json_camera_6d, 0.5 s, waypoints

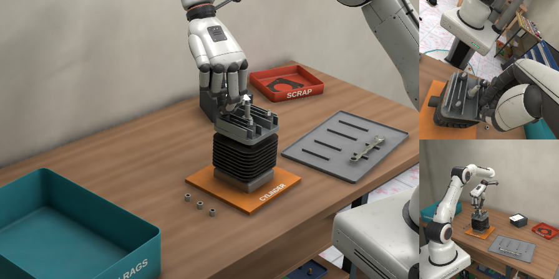R 35 -80 1566, -2 87 50, 47 45 -76, 3, tips 20 53 177, 34 78 178, 9 78 177, -14 61 80, -31 59 72. Base. Camera 904, 2 -87 -49
{"arm": {"position": [0.035, -0.080, 1.566], "rotation": [0.880, -0.220, 0.421, 0.474, 0.446, -0.759], "gripper": 0.003, "thumb": [0.020, 0.053, 0.177], "index": [0.034, 0.078, 0.178], "middle": [0.009, 0.078, 0.177], "ring": [-0.014, 0.061, 0.080], "little": [-0.031, 0.059, 0.072]}, "base": [0.000, 0.000, 0.000]}

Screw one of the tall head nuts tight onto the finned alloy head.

{"arm": {"position": [0.036, -0.091, 1.560], "rotation": [0.733, -0.313, 0.604, 0.679, 0.379, -0.629], "gripper": 0.013, "thumb": [0.021, 0.049, 0.177], "index": [0.033, 0.082, 0.178], "middle": [0.009, 0.083, 0.178], "ring": [-0.014, 0.061, 0.081], "little": [-0.030, 0.059, 0.073]}, "base": [0.000, 0.000, 0.000]}
